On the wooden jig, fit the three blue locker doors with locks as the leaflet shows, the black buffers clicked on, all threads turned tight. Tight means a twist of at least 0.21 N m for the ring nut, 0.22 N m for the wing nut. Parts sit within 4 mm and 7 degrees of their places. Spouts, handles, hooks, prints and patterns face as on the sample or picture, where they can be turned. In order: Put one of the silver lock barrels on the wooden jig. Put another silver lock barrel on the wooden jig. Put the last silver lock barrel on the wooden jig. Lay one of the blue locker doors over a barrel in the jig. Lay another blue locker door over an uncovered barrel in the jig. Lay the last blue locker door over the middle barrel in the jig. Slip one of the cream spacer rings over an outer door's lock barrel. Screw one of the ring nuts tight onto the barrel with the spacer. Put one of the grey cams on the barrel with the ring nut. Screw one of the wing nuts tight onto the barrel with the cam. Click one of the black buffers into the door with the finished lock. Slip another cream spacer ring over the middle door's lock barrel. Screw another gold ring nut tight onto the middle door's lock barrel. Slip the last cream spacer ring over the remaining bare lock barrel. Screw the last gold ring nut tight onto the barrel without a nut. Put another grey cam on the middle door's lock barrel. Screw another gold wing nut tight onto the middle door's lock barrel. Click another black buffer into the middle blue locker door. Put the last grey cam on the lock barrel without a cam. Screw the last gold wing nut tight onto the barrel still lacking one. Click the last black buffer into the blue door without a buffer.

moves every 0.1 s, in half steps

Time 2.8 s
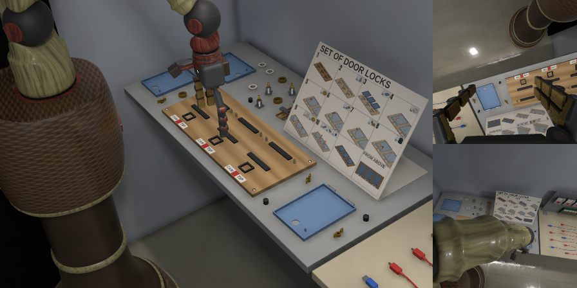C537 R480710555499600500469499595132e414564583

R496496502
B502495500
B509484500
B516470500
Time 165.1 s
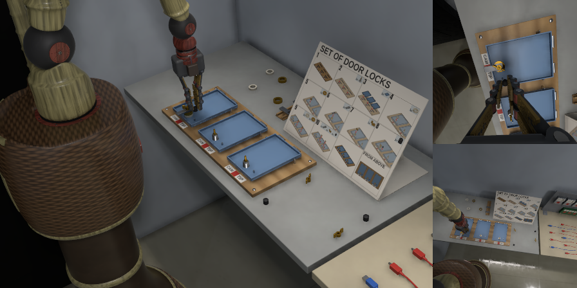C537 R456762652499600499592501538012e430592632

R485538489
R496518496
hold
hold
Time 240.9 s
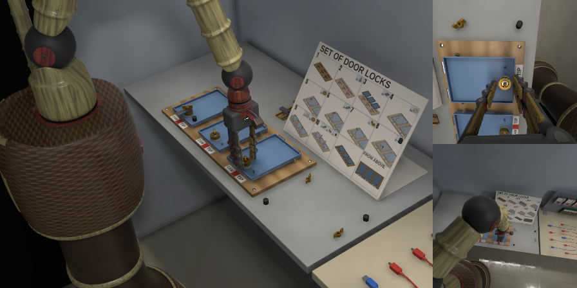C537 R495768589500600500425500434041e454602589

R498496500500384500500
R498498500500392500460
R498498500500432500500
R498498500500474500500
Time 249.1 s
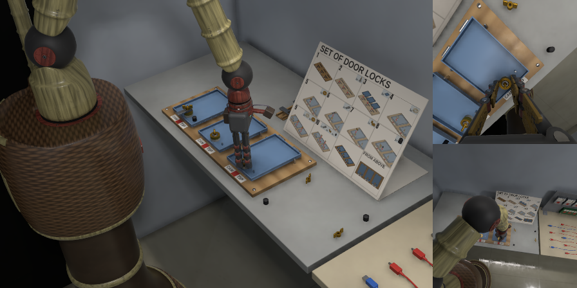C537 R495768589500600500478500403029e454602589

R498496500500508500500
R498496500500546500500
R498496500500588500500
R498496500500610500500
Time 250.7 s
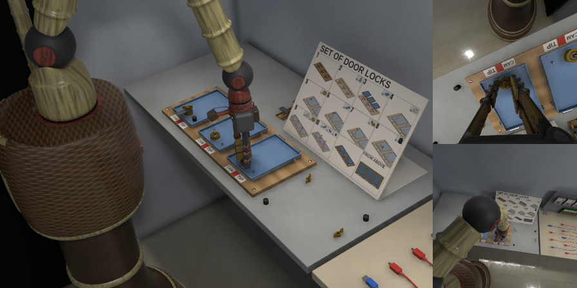C537 R495768589499600500492500600029e455602589

R498498500502616498500
R498498500500616500500
R498498500500616500500
R498498502500616500500
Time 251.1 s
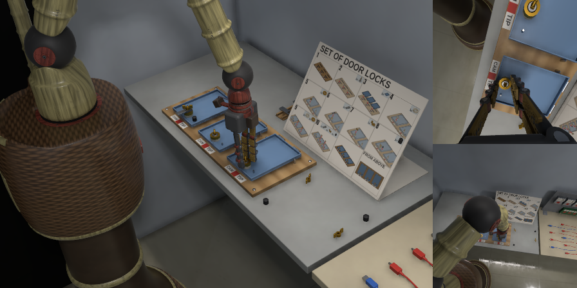C537 R495768589499600500568501573029e455602589

R498498500500616498500
R498498500500616498500
R498498500502616498500
R498498500500616500500
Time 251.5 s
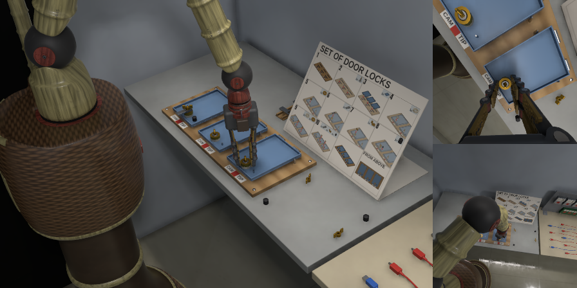C537 R495768589500600500600500498029e455602589

R500498500500616500500
R500498500500616500500
R498498500500616498500
R498498500500616498500
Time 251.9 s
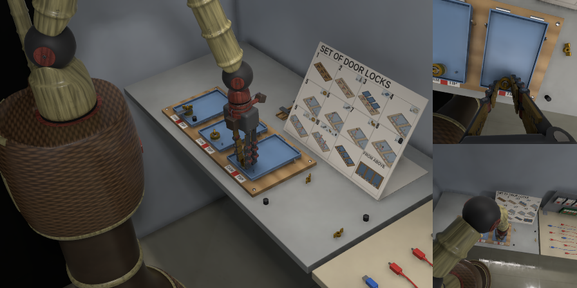C537 R495768589499600500565500424029e455602589

R500498500500608500512
R500498500500568500500
R498498500500526500500
hold
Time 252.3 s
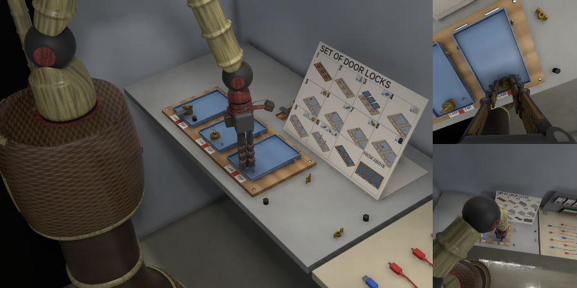C537 R495769589499600500519500402029e455602589

hold
hold
hold
hold
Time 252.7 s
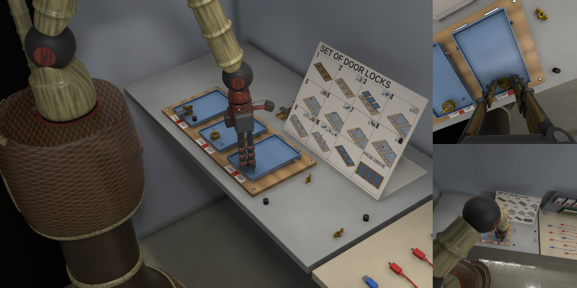C537 R495769589499600500519500402041e455603589

R498496500500454498500
R498496498500410498500
R498496498500390500500
R498496500500388500500
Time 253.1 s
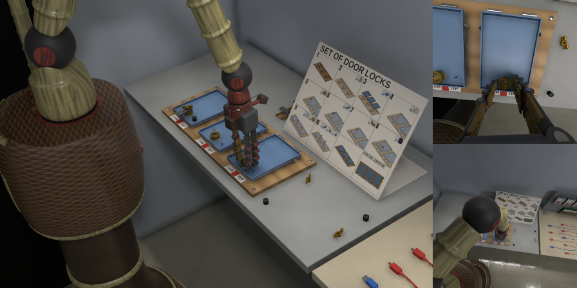C537 R495769589500600500572500431041e454602589

R498496500500386500500
R498496500498386500500
R498496500498388500500
R498496500500388500500
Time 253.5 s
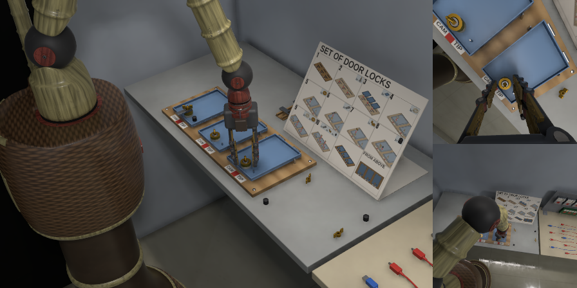C537 R495768589500600500600500506041e454602589

R498498500500386500500
R498498500500386500500
R498498500500388500500
R498496500500388500466
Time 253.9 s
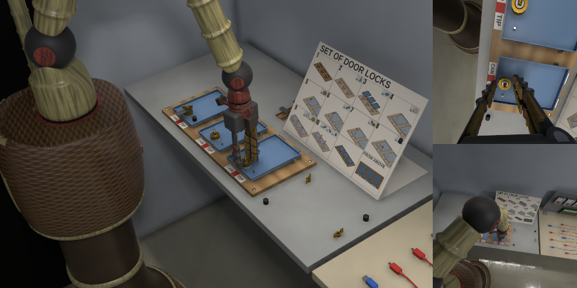C537 R495769589500600500564500577041e454602589

R498496500500388500500
R498496500500394500460
R498498500500432500500
hold
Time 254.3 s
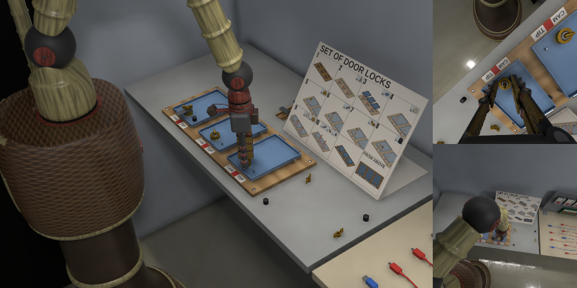C537 R495768589499600500510500599033e454602589

R498496500500496500500
hold
hold
hold
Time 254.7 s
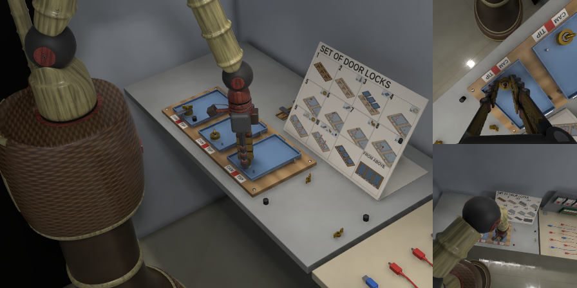C537 R495769589499600500508500600029e455602589

hold
R498496500500508498500
R498496500500540498500
R498496500500576500500
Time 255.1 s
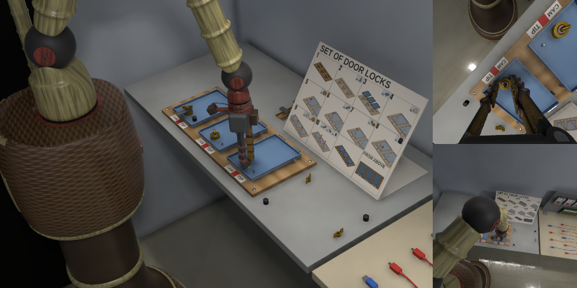C537 R495769589500600500527500596029e454602589

R500496500500596500500
R498496500500600500500
R498496500500600498500
R498498500500600500500
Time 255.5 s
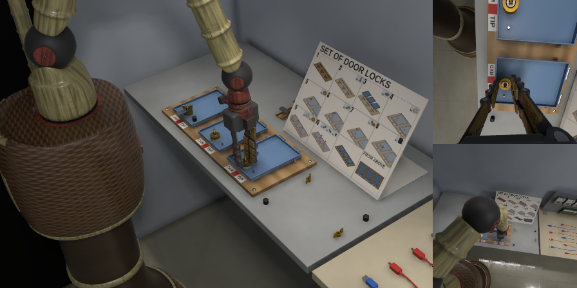C537 R495769589500600500583500555029e454602589

R500498500500602500500
R500498496500604500500
R500498496500604498500
R498498494500600498500
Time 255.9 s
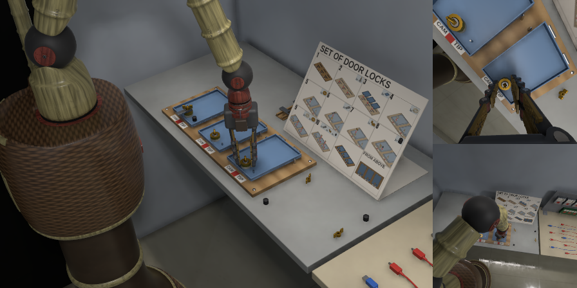C537 R495769589500600500599500487030e454603589

R498498498500566500500
R500498500500528500500
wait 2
R498498498500502500510
hold
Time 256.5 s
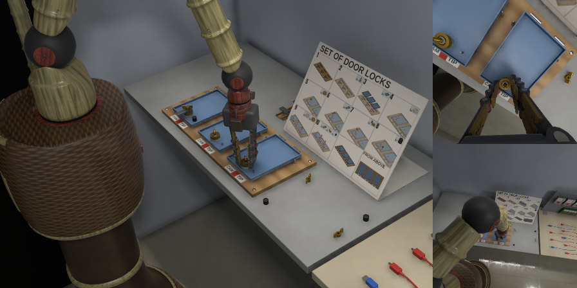C537 R495769589500600500595500468029e454603589

hold
hold
hold
R498496500
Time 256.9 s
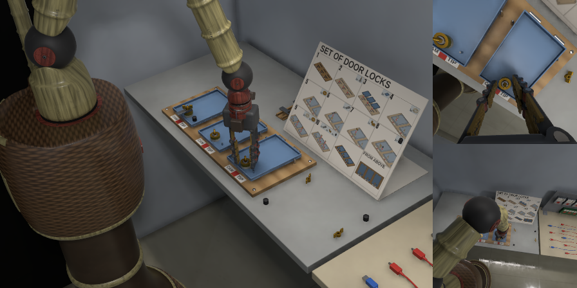C537 R495769589500600500594500467039e454603589

hold
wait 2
R498486500
R498470502500498500519
R501446508
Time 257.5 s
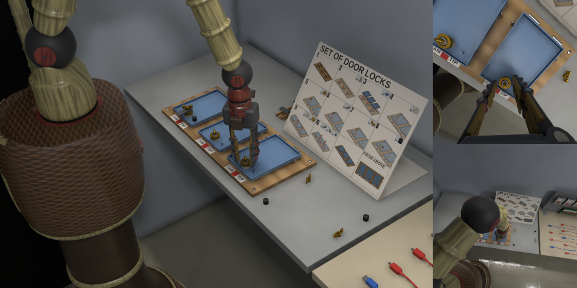C537 R495766589500600500595500468039e453601589

R504432522500496500500
R516438553500484500500
R526458582500468500500
R533480600500444500500
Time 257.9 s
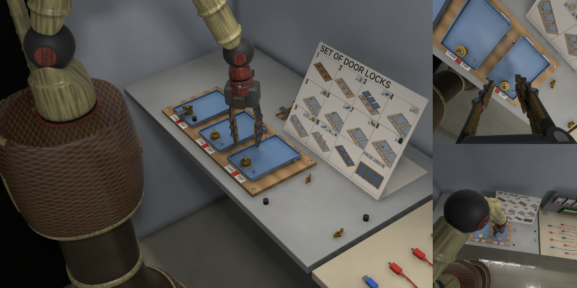C537 R498755599500600500598500479057e448593595

R536492604500426500500
R535496602500414502500
R533496600500408500500
R533496602502404500500
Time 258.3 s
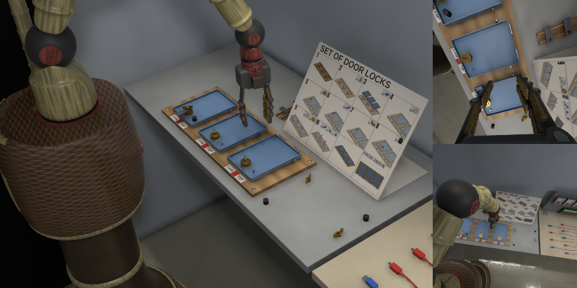C537 R506754620500600499593501537058e450596608

R533496602502404500500
R537498600502406500500
R539498599502406500500
R545498595502406500500
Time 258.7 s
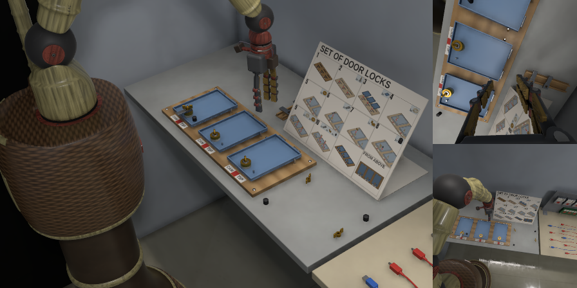C537 R514754642499600499548501588058e454602619

R555496590502406500500
R566496577502406500500
R577500567502408500500
R584510554502414498500
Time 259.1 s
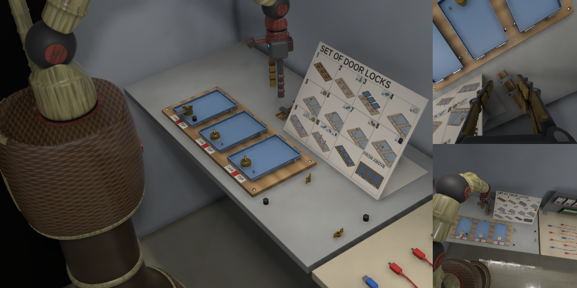C537 R528754659499600499482501598058e460611628

R583526542502422498500
R562548528502442498500
R537564515502464498500
R514556505502482498500
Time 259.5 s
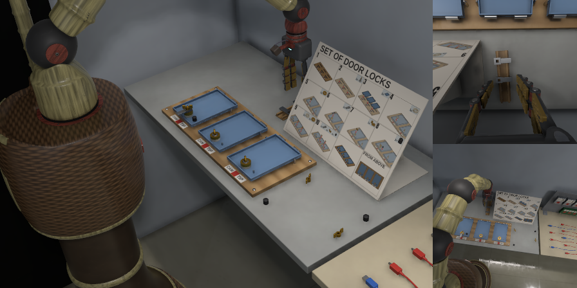C537 R542764666499600499442500582058e468626632

R504534500502492498500
R498512496
hold
hold
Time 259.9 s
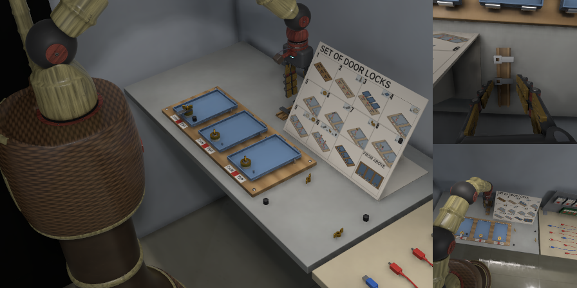C537 R542769667499600500439500579058e469630633

hold
hold
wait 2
R498496496
hold
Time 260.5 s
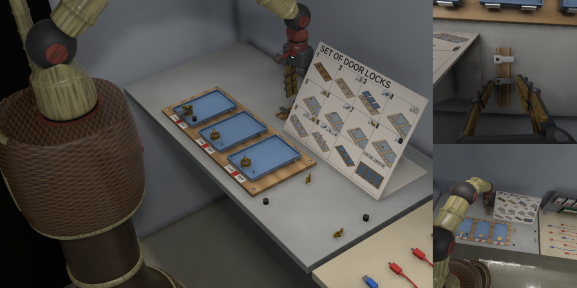C537 R542769667500600500439500580058e469630633

hold
hold
R500506496500502500500
R500516496500504500500
R500520496
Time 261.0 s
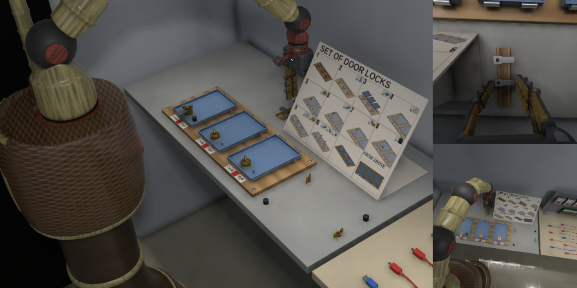C537 R542772666499600500441500581058e470632633

R500514498
R500508498
R498504498
hold
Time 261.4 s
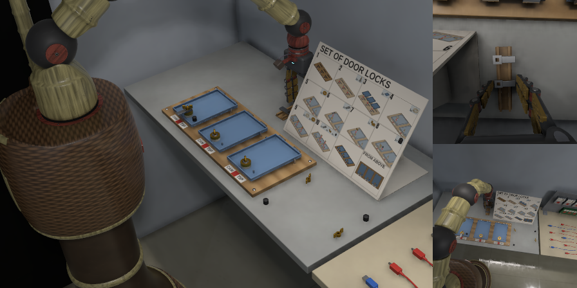C537 R542774666499600500441500581058e471634633

hold
R498496496500500500460
R498496496500500500460
R500496498500500500460
hold
R498496498
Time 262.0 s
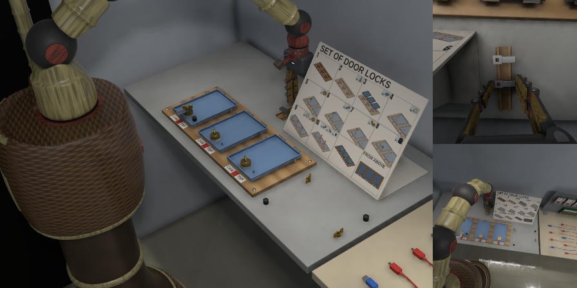C537 R543774666499600500441500581052e471634633

R498496496500500500460
R498496496500500500490
R498496498502500500490
R498496498502500500490
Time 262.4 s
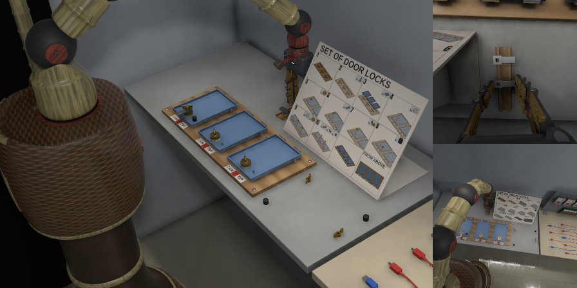C537 R542774666499600500441500581051e471634633

hold
hold
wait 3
R498484498
R496466496
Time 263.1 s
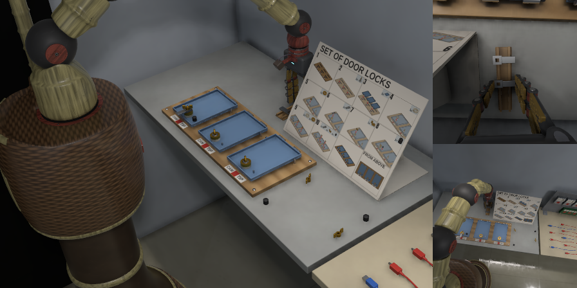C537 R542774666499600500441500581051e471634633

R489436491500498498500
R475418484500494500500
R448420468500478500500
R422438453498462502500
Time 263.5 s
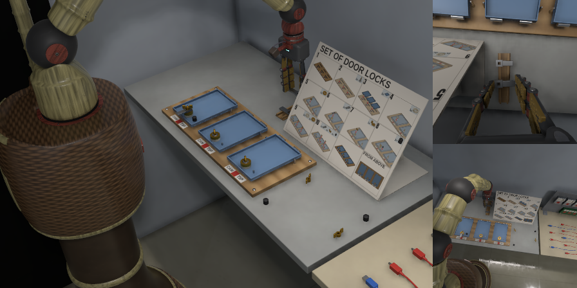C537 R537759663500600500435500576051e465619630

R408464442498448502500
R404482441498440502500
R401496439498434502500
R401498439500432502500
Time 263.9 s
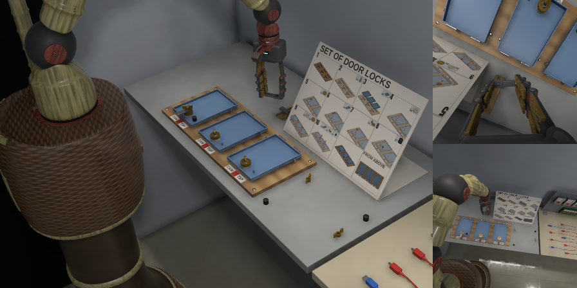C537 R517755651500600500410500543051e455605624

R399498439500434502500
R399498437498434500500
R399496437498434500500
R399498439498434502500
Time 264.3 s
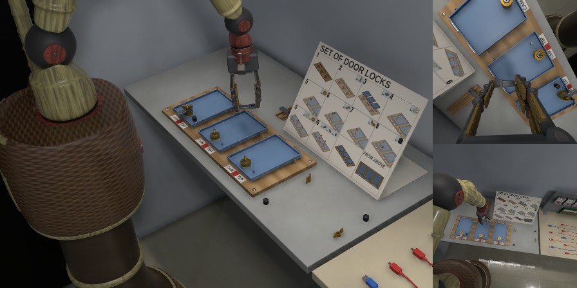C537 R497755639501600500400501496051e445596618

R401498439498434502500
R404502441498438502500
R408510444500452502500
R418518450500468502500
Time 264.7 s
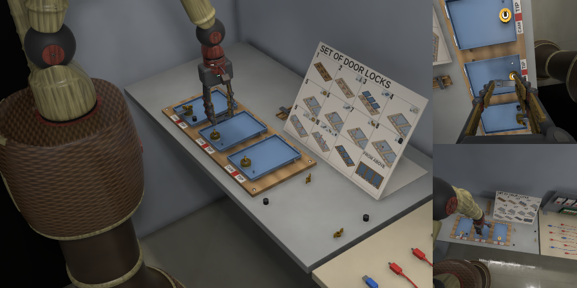C537 R476756627500600500411500455051e438590612

R445522466500484500500
R473522482498494500500
R491514493
hold
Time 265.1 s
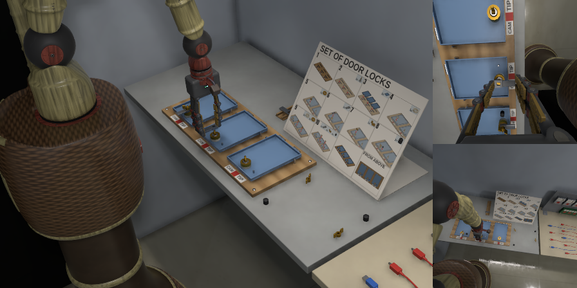C537 R469761622500600499414499448051e438592612

hold
hold
R498498498502498500500
R498502498
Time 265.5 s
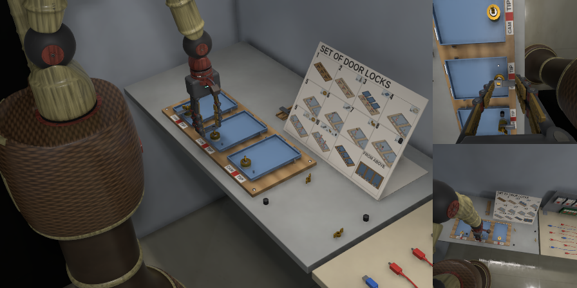C537 R469761622500600500415500448051e438592612

R500506498
R500508498
R500510498
R500512498
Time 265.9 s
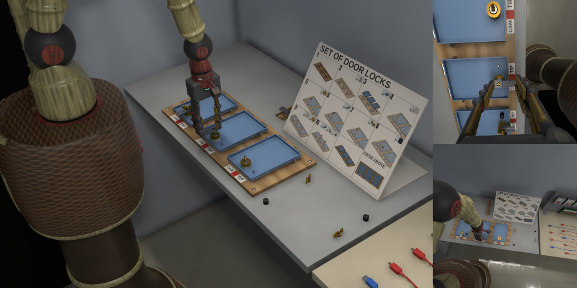C537 R469763622500600500415500448051e440594612

R498512498
R498510496
R498506496
R498504498
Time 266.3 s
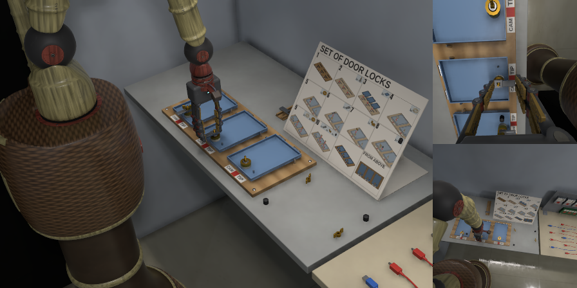C537 R469766622500600500415500448051e441596612

R498504498
R500504498
hold
hold
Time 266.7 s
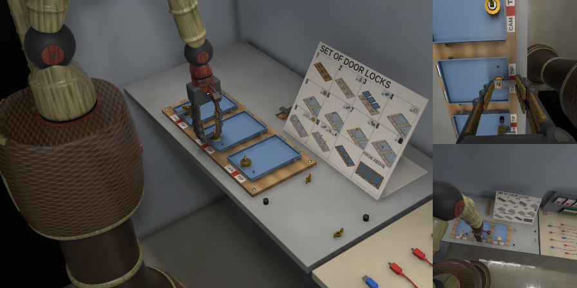C537 R469766622500600500415500448051e442596613

R500500498500500500510
hold
hold
hold
hold
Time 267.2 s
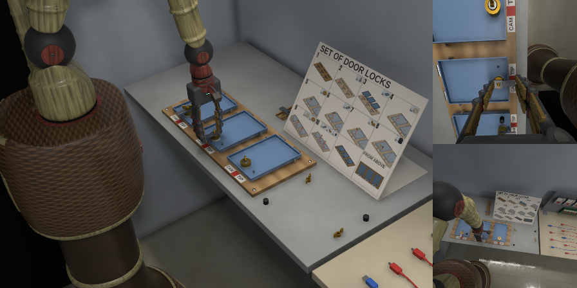C537 R469767622500600500415500448054e442597613

R498500498
hold
hold
hold
hold
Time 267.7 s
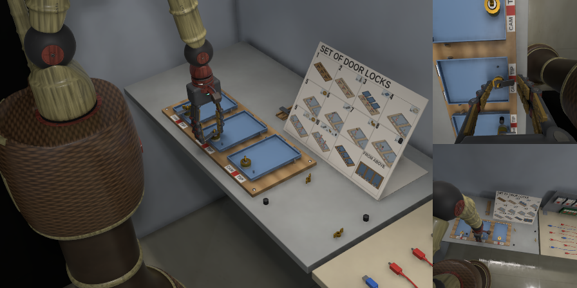C537 R469767622500600500415500448061e442597613

R500486498
R502470496500500500460
R511450489
R523438478500502500500
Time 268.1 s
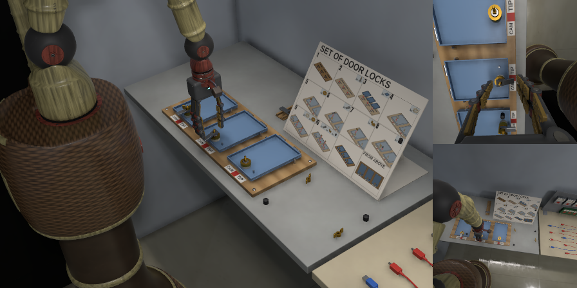C537 R470760621500600500415500448058e439593611

R549446462500510500500
R572464447500518500500
R588484438500528500500
R590494435500536500500
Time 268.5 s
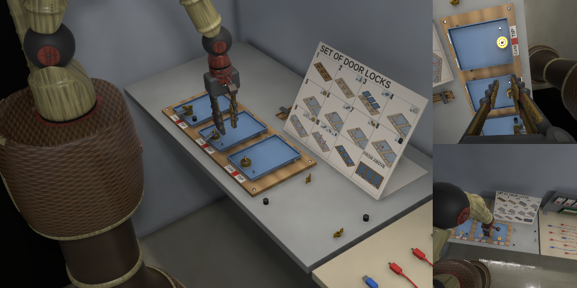C537 R486754611500600501408500462026e441589603

R588496436498540500500
R586496436498542500500
R586496436498542498500
R586498438500542498500
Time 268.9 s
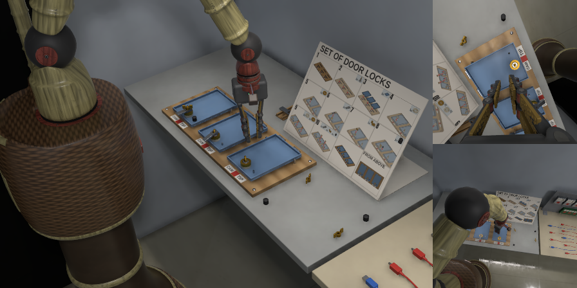C537 R504754597499600500400499491021e449594595

R586498438500542498500
R586498438498542498500
R586498438498540498500
R586502440500540498500
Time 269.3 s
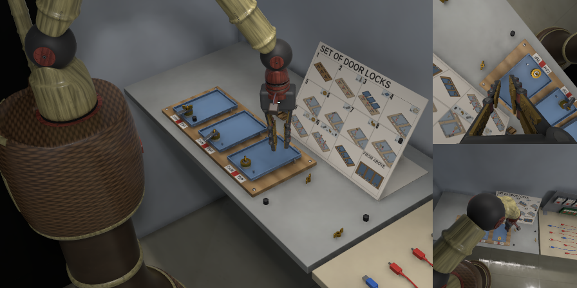C537 R523754584499600501402499521021e457601588

R582516442500538498500
R574534447498536498500
R553554460498528500500
R534564475500518498500
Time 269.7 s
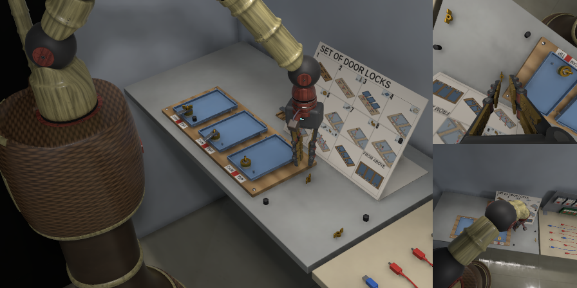C537 R537763574498600501410498543021e467613581

R515554491
R504532498
R496512502498500498500
hold
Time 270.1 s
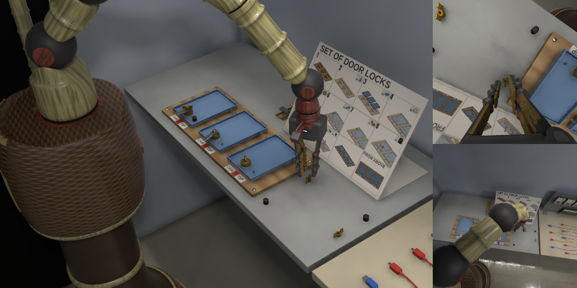C537 R539770573499600500411499545021e471620580

hold
hold
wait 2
R496496504
hold
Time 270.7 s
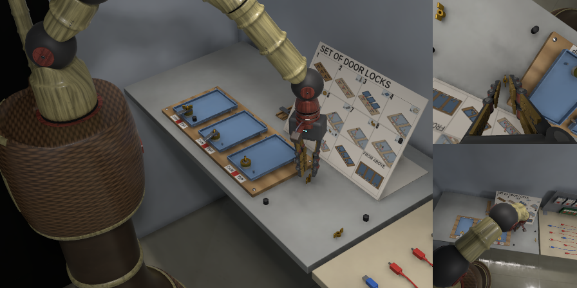C537 R539770574499600500410499545021e471620581

hold
hold
R498510502500498500500
R498522502500496500500
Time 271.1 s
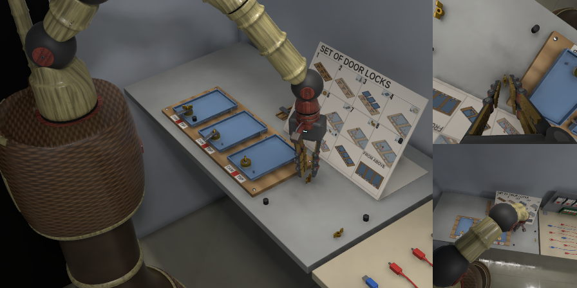C537 R539772574499600500410499544021e471621581

R498526502
R498520500
R498514500
R496508500
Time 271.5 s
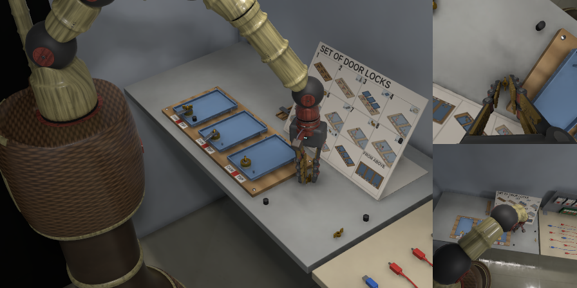C537 R539777574499600500410499543021e473625580

hold
hold
R498496502500500500479
hold
hold
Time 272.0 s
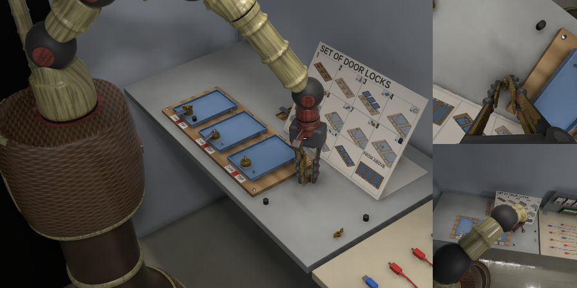C537 R539777574499600500410499543020e473625580

R498496500
hold
hold
hold
